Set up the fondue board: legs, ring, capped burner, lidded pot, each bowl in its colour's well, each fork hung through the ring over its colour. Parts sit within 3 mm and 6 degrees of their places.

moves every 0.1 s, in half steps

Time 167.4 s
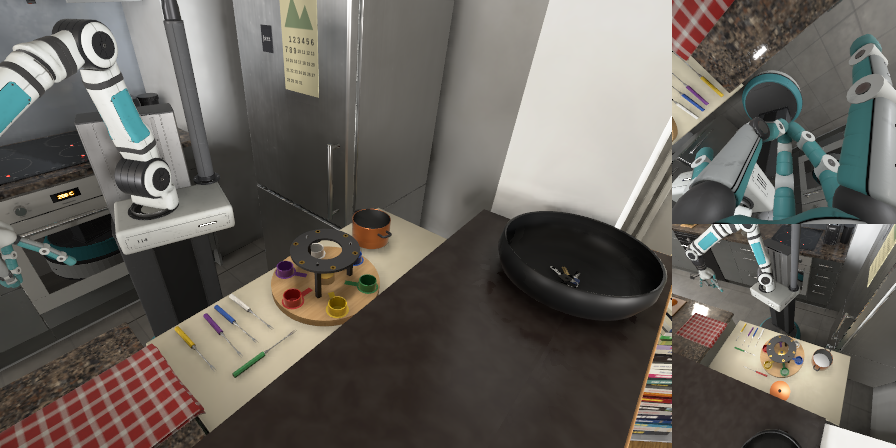C533 R333630388503600504428500569000t500495646i601467638m508505647r496507651l398467638e358530477

B511493500
hold
hold
hold
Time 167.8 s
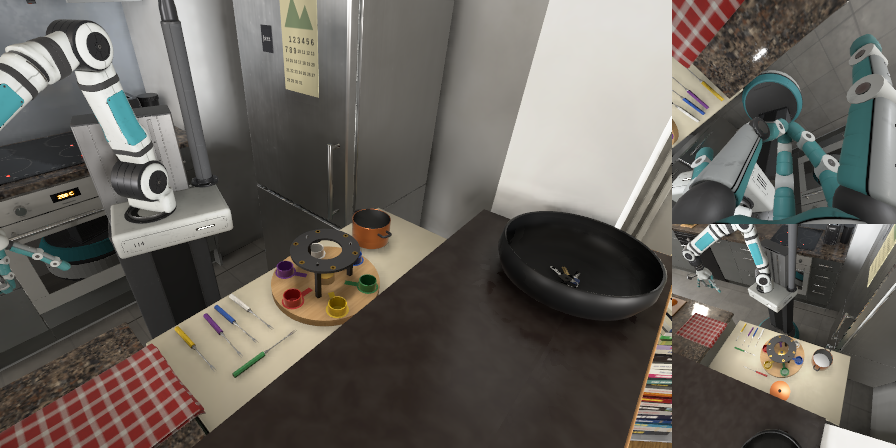C533 R333630385503600504428500569000t500495646i601467638m508505647r496507651l398467638e358530474

Rm496497498
hold
hold
hold
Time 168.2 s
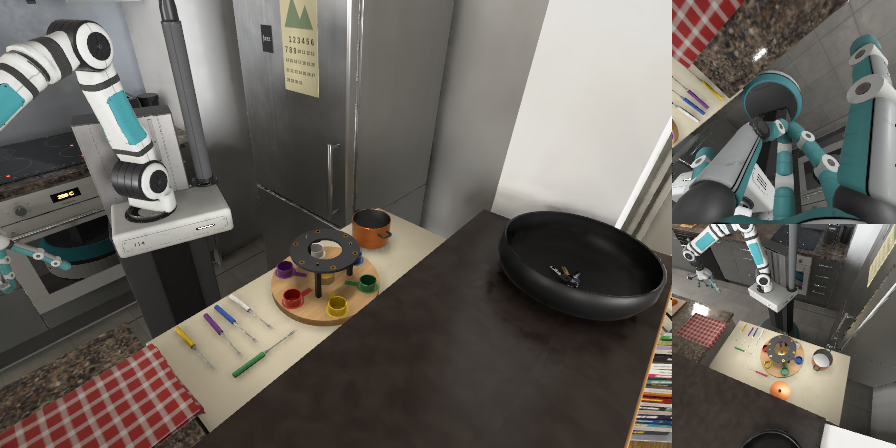C533 R333630385503600504428500569000t500495646i601467638m508505647r496507651l398467638e358530474

hold
R507492502498492501500t500502499i501500500m497498498r504497498
R515486504496482501500t500494500i504499497m501503499r500503499l497499498
R532488506497466500500t500483502i508498493m507512501r496508497l492498494
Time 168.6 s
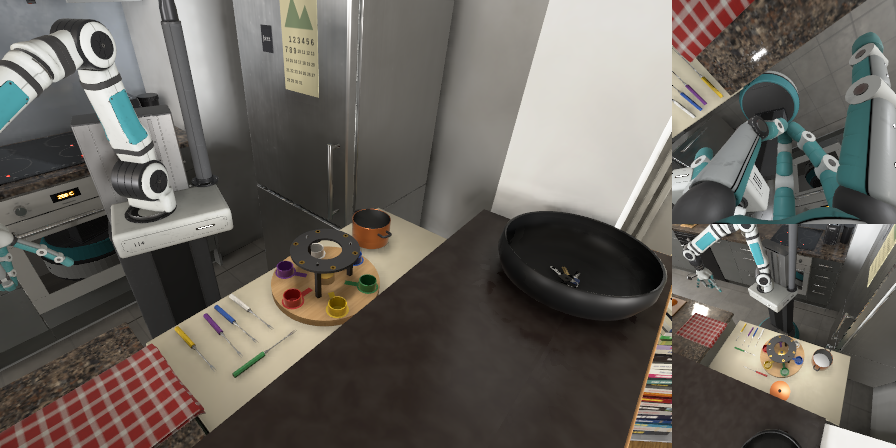C533 R336628385503600502421501562002t500492646i603466637m509506646r496508650l397466637e358530476

R547494510499450498500t500479502i510497492m508513501r492514496l490497492
R557502510500438497500t500484500m507513500r490516499
R560504510500434497500r491513499
R563508511503432498500t500498499m501504500r495506500
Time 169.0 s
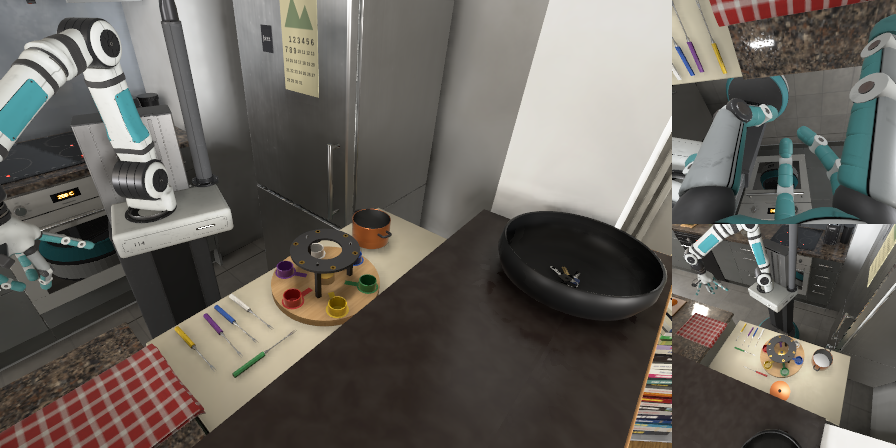C533 R349628388502600504402501518036t500473647i613463629m516520646r487523647l388464630e360530479

R563510511503430498500
R562512509504430495500r499499500
R560512510504430495500
R560512510504430495500
